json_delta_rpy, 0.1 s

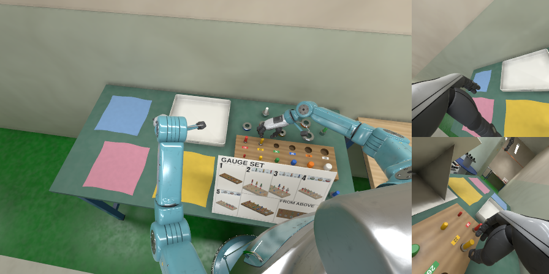R 457 -342 948, 2 6 -100, 64 76 6, 30, tips 15 24 124, 21 69 125, 4 70 125. L 559 84 1191, 0 0 -100, -100 0 0, 96, tips 15 12 123, 21 -106 124, 4 -106 125. Base. Camera 159 185 1834, 44 -27 -86, -55 -83 -2

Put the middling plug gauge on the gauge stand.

{"right": {"position": {"x": -6.9, "y": -16.5, "z": -0.4}, "rotation": {"roll": 0.1, "pitch": 0.2, "yaw": -3.8}}}
